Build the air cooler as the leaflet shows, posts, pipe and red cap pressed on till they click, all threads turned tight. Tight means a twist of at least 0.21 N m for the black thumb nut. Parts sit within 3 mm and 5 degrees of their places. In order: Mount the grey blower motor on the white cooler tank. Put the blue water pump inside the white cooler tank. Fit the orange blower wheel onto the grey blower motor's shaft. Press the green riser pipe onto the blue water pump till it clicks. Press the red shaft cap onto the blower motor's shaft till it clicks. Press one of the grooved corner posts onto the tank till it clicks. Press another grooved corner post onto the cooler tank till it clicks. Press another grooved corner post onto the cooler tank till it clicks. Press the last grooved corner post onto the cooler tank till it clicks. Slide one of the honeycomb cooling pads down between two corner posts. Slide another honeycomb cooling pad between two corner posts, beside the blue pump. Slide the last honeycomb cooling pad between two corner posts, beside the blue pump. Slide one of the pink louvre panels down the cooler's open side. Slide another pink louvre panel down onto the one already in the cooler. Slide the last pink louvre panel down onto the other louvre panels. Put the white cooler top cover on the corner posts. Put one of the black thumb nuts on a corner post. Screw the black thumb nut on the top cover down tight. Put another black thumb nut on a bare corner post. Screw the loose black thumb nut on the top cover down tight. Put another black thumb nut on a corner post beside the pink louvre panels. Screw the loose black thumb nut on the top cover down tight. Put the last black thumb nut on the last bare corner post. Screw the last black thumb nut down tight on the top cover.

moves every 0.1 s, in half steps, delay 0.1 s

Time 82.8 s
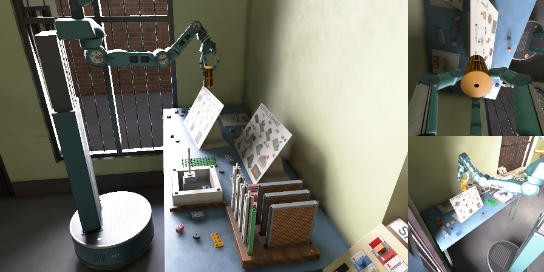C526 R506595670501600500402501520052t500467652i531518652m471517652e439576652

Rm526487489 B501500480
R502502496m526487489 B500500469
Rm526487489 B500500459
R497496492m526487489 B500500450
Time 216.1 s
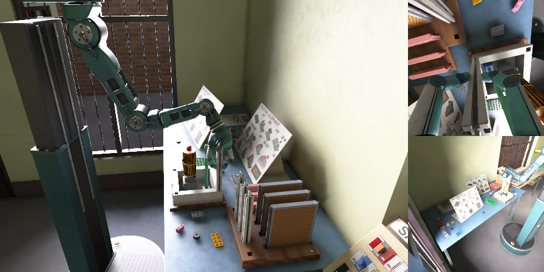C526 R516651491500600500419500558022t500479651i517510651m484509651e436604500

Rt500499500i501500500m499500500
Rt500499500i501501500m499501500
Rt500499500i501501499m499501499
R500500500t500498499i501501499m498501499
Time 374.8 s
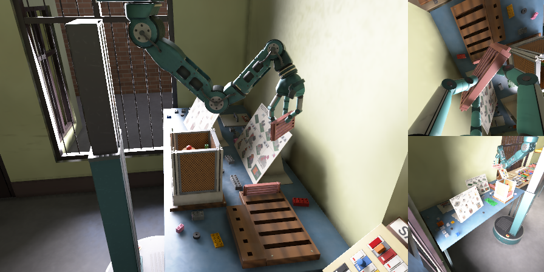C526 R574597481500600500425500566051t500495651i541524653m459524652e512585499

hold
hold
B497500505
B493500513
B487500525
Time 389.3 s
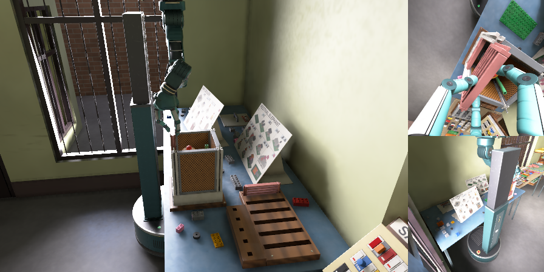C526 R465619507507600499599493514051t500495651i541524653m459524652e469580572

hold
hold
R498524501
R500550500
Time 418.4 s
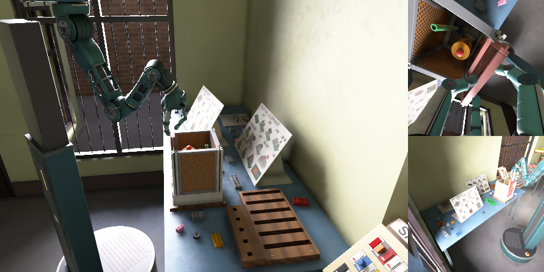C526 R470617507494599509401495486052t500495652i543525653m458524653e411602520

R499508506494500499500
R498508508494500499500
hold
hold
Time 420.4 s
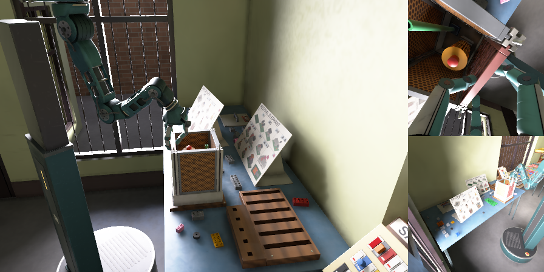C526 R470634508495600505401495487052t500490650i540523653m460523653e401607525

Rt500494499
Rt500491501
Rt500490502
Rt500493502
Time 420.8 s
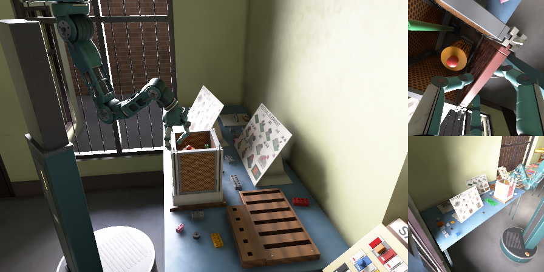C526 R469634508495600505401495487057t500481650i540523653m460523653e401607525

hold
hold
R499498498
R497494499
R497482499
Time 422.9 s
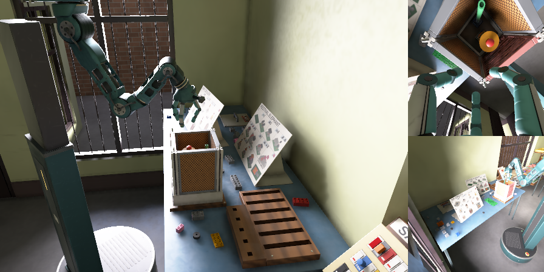C526 R481619532494600502409496459061t500462653i534519653m467519653e416601530

R522532603501470497500
R519532605501470497500
R513532607501470497500
R508532607501470497500
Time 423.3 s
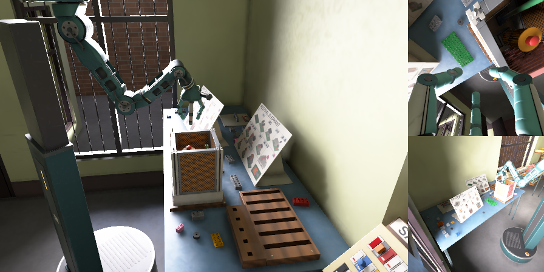C526 R485626554495600500420497440061t500462653i534519653m467519653e416601539

R501532607502470499500
R497530608502472499500
R491528606502472499500
R487528607501472497500
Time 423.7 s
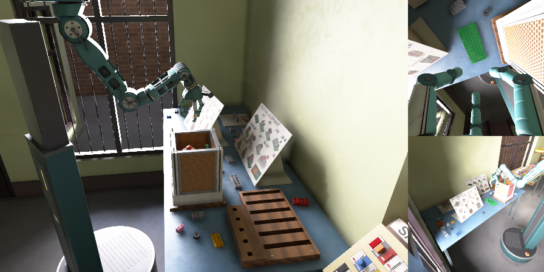C526 R484632576496600499434497425061t500462653i534519653m467519653e417600547

R481528606502472496500
R475530605503472498500
R469530602502472499500
R464528602502472499500
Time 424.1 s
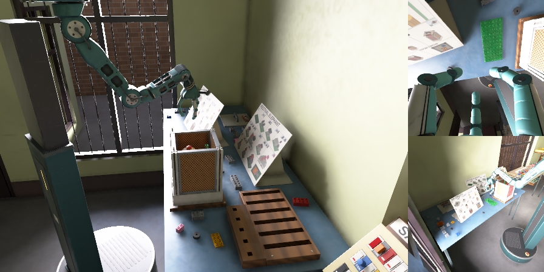C526 R480639598497600499451498413061t500462653i534519653m467519653e416599555

R459526601502472499500
R455526599502474499500
R450528595502474499500
R446528593502474499500
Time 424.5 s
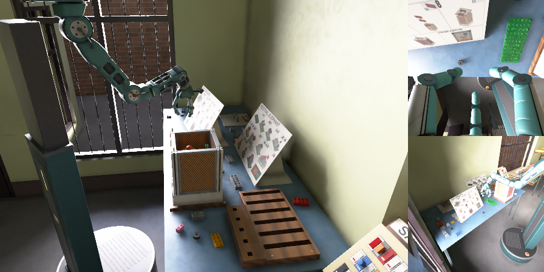C526 R471644619498600499468498405061t500462653i534519653m467519653e414597563

R442526591502474499500
R438526588502474499500
R437524582503476498500
R437524575503478498500
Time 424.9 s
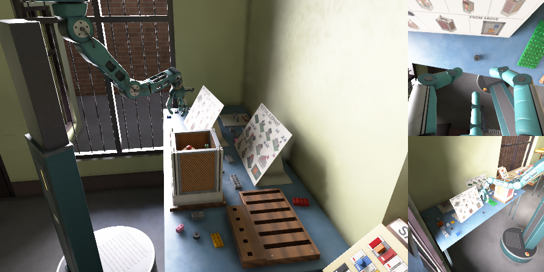C526 R458650637499600499486499401061t500462653i534519653m467519653e411595572

R444520563502480499500
R455514549502484499500
R474508526
hold
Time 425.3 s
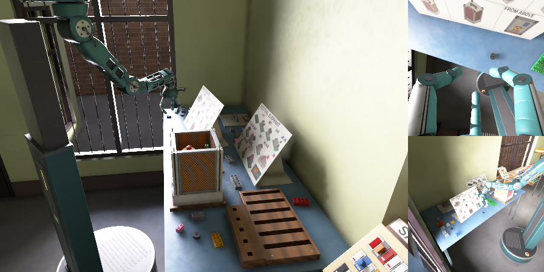C526 R449653647500600500498500400061t500462653i534519653m467519653e408593577

R500500500501500502500
hold
hold
B500500501
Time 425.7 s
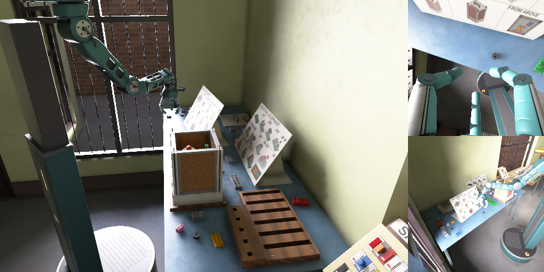C526 R449653647500600500498500400061t500462653i534519653m467519653e409593577

B504500506
B512500518
B523501534
R502504503 B532502553
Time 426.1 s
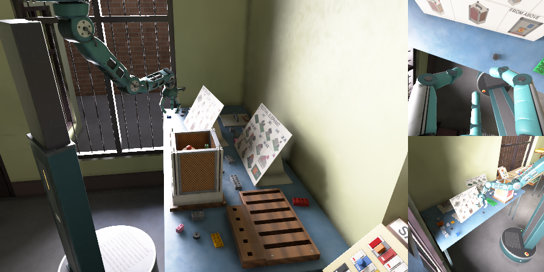C526 R448653652500600501500501400061t500462653i534519653m467519653e410593581

R501506509 B539503567
B545504576
R496502505499498498500 B551505583
B555506587
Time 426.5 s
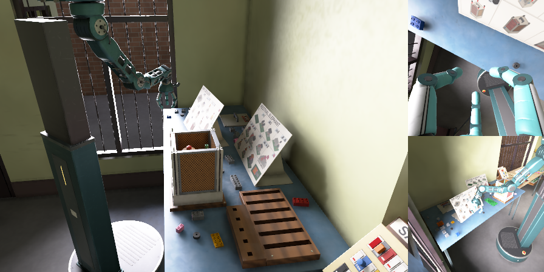C526 R435653680500600500519500402061t500462653i534519653m467519653e410593603

B557507589
B558507587
B557507582
B553506576
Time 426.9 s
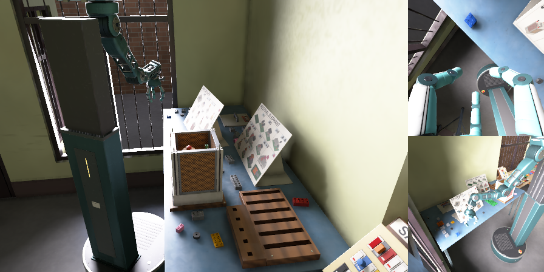C526 R409654711500600500542500409061t500462653i534519653m467519653e404593630

B548506568
B542505557
R499496496 B535504545
R502496496 B527503531
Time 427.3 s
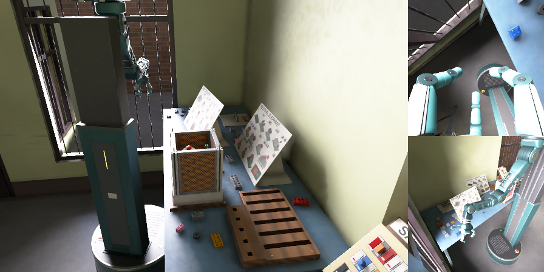C526 R385654730500600500558500419061t500462653i534519653m467519653e395593649

B518503519
R505498497 B508503507
B503502497
R503496493501502502500 B504502489
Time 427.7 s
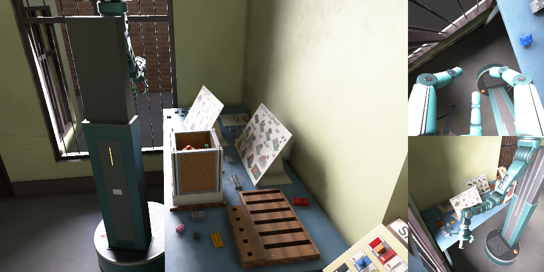C526 R382654735500600500560500420061t500462653i534519653m467519653e394593654

B509502480
B514502469
R503504508 B518502456
B522501444
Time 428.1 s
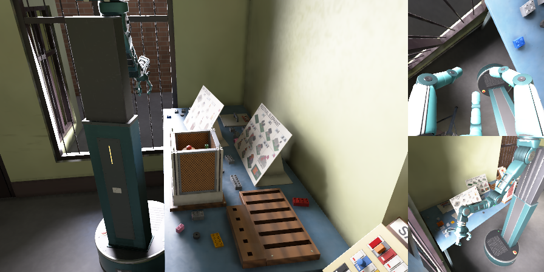C526 R392653739500600501555500416061t500462653i534519653m467519653e399593659

B525501432
R503498498 B528500422
B530499414
R503500501 B533498407
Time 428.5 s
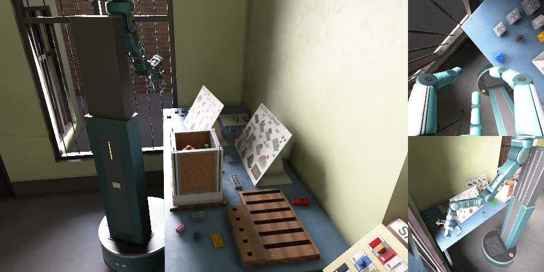C526 R421653748500600500540500408061t500462653i534519653m467519653e414593667

B535497404
R504502502 B537497401
B538496400
B538496400
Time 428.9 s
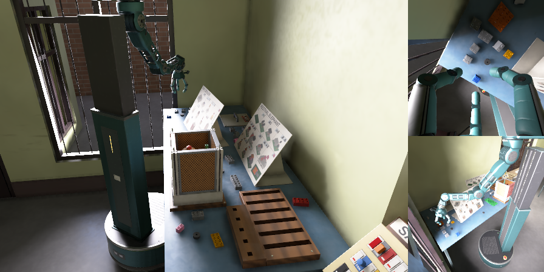C526 R463653751500600500517500401061t500462653i534519653m467519653e437593674

B538496401
B538496405
B537496409
B535496413
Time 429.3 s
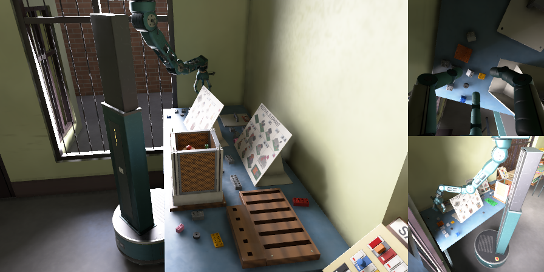C526 R507653743500600500491500400061t500462653i534519653m467519653e462593675

B533496419
B530496427
R497498499 B527496435
B524497445
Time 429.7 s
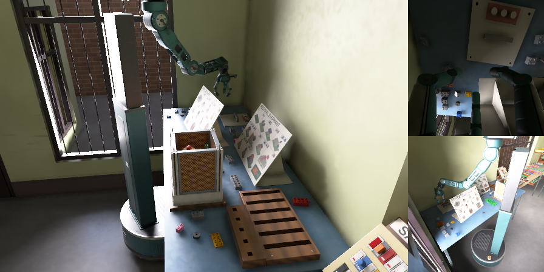C526 R540654728500600500471500404061t500462653i534519653m467519653e482593671

B520497455
B516497465
R497500502 B512498474
B508498485
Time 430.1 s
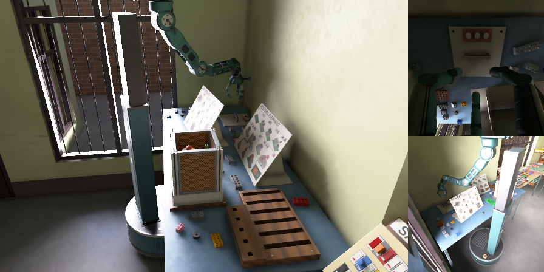C526 R557654717500600500460500408061t500462653i534519653m467519653e492593667

R495498503
hold
R497498499
hold
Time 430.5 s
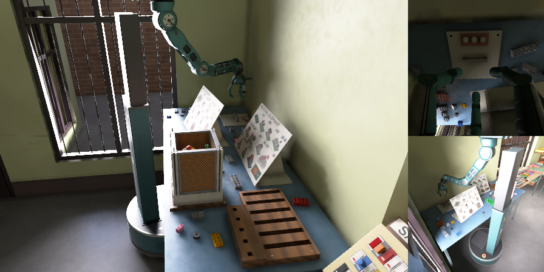C526 R557653717500600500459500409061t500462653i534519653m467519653e493593667

hold
hold
R500504500 B500500500
R500514500e500514500
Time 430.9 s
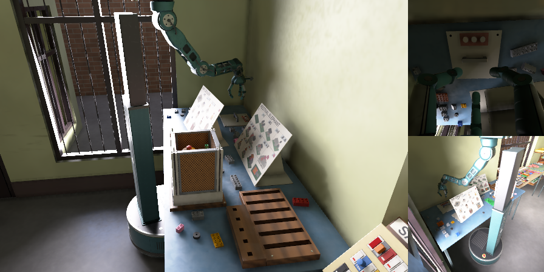C526 R558654716500600500459500409061t500462653i534519653m467519653e493593667

R498530501e500532500
R500546500e500544500
R500556500e500544500
R502552499e500542500
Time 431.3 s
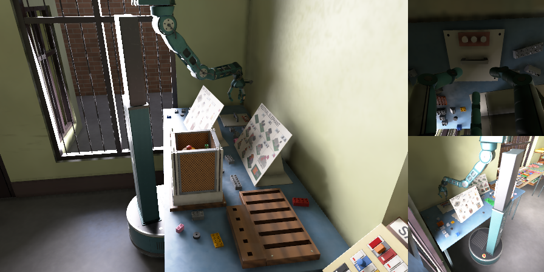C526 R557662716500600500459500409061t500462653i534519653m467519653e493601667

R500544500e500542500
R500538500e500542500
R500536500e500542500
R500530500e500544500
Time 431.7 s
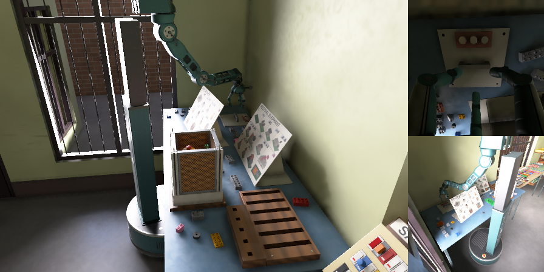C526 R558671716500600500459500409061t500462653i534519653m467519653e493609667

Re500528500
hold
hold
hold
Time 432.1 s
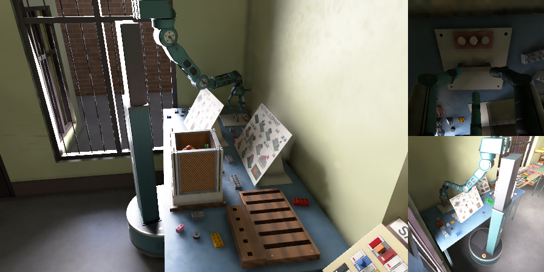C526 R558673716500600500459500409061t500462653i534519653m467519653e493613667

hold
hold
hold
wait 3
R498526504500498500500
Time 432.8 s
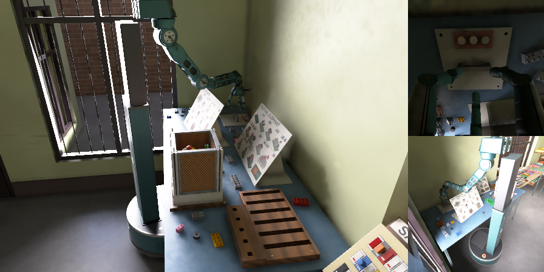C526 R558673716500600500459500409061t500462653i534519653m467519653e493613667

R497552507
R496562508500498500500
R497554507500498500500
R498544504
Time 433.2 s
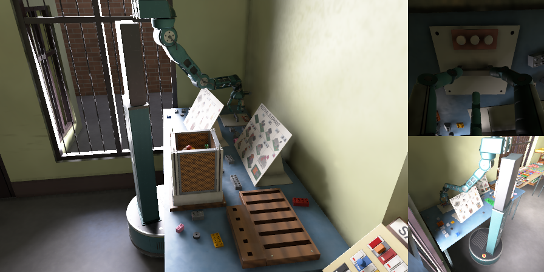C526 R557683718500600500460500408061t500462653i534519653m467519653e495611669

R498536501
R497528499
R494520499
R497510499
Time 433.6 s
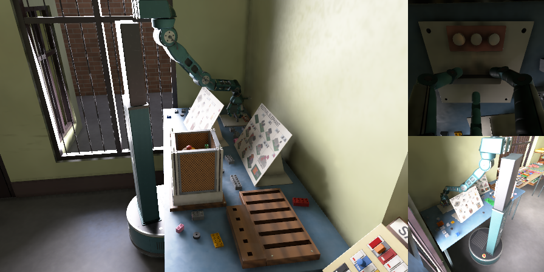C526 R556690718500600500461500408061t500462653i534519653m467519653e496610670

hold
hold
hold
Rm509495502
Rm511493500
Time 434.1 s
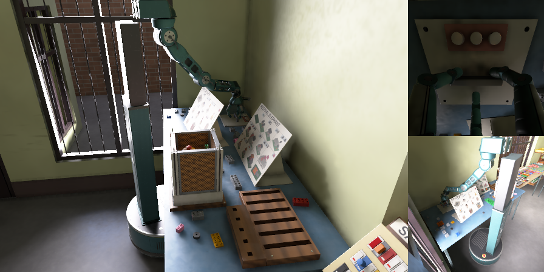C526 R556691718500600500461500408060t500462653i534519653m467519653e496610670

Rm512493499
Rm514492497
Rm513492497
Rm513492497
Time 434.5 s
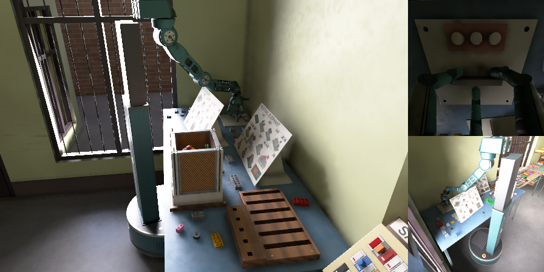C526 R556691718500600500461500408049t500462653i534519653m482510652e496610670

Rm513493496
Rm513493495
Rm514492493
Rm515492491
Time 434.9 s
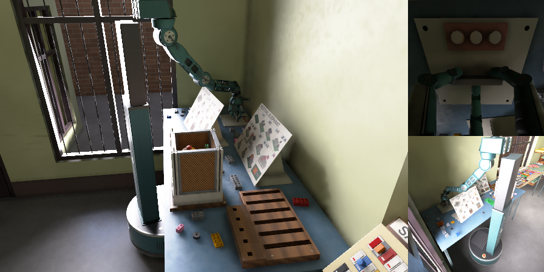C526 R556691718500600500461500408042t500461653i534520653m492505651e496610670

hold
Rt500502499i498499499
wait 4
R500494500
R500482500e501482502
R501466502e501462502
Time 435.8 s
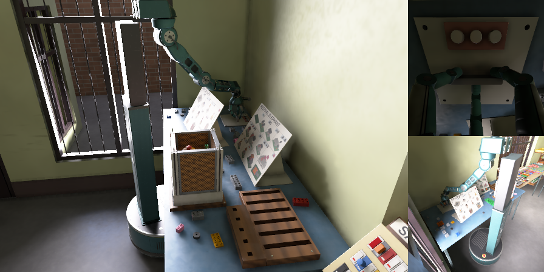C526 R556690718500600500461500408041t500461652i534520652m493504650e496609670

R501448502e500454500
R498438501e493462497
R499442498e493462497
R499450498e497458499
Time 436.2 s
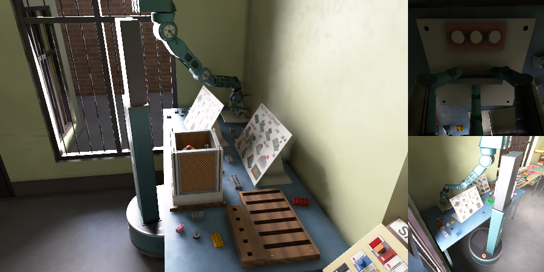C526 R556680718500600500461500408041t500461652i534520652m493504650e496600669

R499456498e500454500
R500460500e502452503
R500472500e505456504
hold
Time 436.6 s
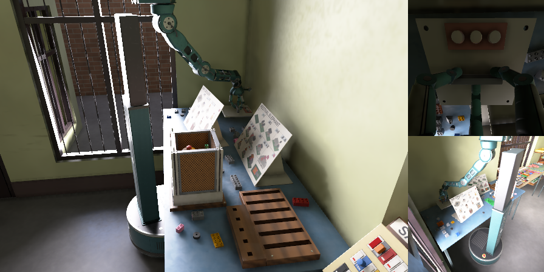C526 R556671718500600500461500408041t500461652i534520653m493504650e496590670

hold
hold
hold
hold
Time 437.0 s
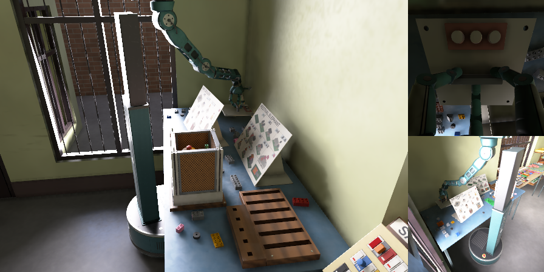C526 R556671718500600500461500408041t500461652i534520653m493504650e496590670

R501460502499500498500
R501422502
R500394500
R498386497
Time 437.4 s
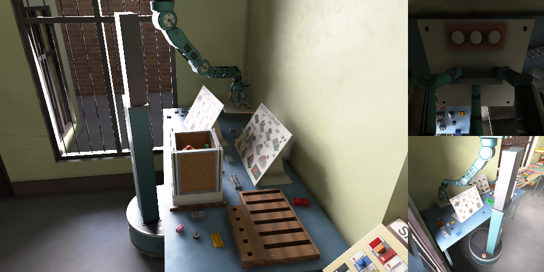C526 R556661718500600500461500408042t500461652i534520653m493504650e493593668

R501380490
R501382480500504500500
R502392460500508500500
R501402440498512501500
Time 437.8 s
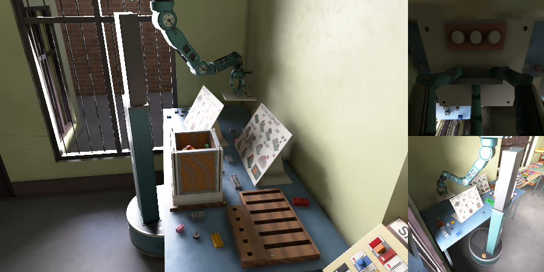C526 R556637715501600500459501409042t500461652i534520653m493504650e493594666

R501416418498516501500
R500432402498520501500
R498452391498522501500
R496468388500524500500
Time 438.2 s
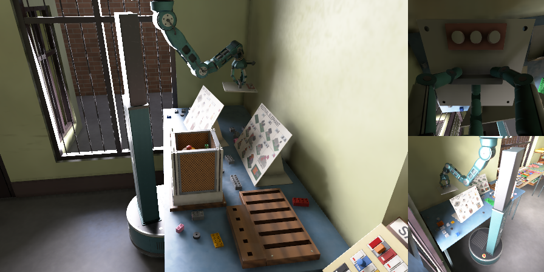C526 R556622698501600500448500414042t500461652i535520653m493504650e493596659

R494480385500526500500
R492488383498528501500
R491492381498530501500
R488492383498530501500
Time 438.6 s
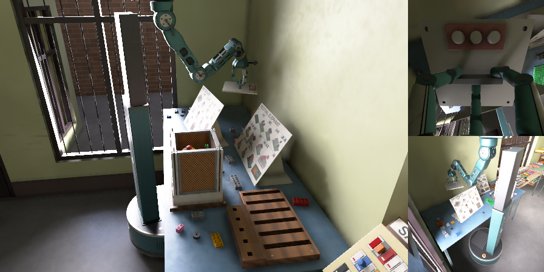C526 R555618674501600500433500426042t500461652i535520653m493504650e490599649

R488490383500530500500
R488492383500532500500
R488492383498532501500
R487490386498532501500
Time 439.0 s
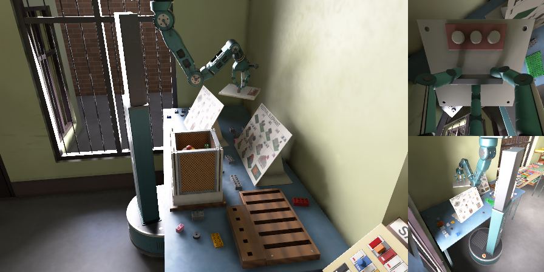C526 R552617650501600500418501443042t500461652i535520653m493504650e486602639

R487490386498532501500
R489492385498532501500
R490492387497532499500
R490490394499530498500
